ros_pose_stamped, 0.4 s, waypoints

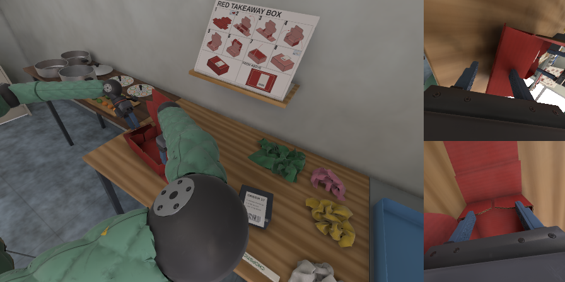R 743 -115 880, -1 0 -100, -100 1 1, 78. L 751 180 860, 0 -70 -71, 0 -71 70, 61. Base. Camera 394 -571 1475, 60 45 -66, 66 -75 8
right_pose: {position: {x: 0.7426, y: -0.1150, z: 0.8798}, orientation: {x: 0.703, y: -0.712, z: -0.001, w: 0.003}}
right_gripper: {position: 0.0785}
left_pose: {position: {x: 0.7515, y: 0.1797, z: 0.8601}, orientation: {x: 0.925, y: -0.001, z: -0.001, w: 0.380}}
left_gripper: {position: 0.0613}
base: {forward: 0.0000, left: 0.0000, turn_left: 0.000}

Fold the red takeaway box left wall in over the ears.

right_pose: {position: {x: 0.7417, y: -0.1150, z: 0.8699}, orientation: {x: 0.702, y: -0.712, z: 0.001, w: 0.002}}
right_gripper: {position: 0.0787}
left_pose: {position: {x: 0.7513, y: 0.1323, z: 0.8770}, orientation: {x: 0.940, y: -0.003, z: 0.004, w: 0.341}}
left_gripper: {position: 0.0614}
base: {forward: 0.0000, left: 0.0000, turn_left: -0.001}
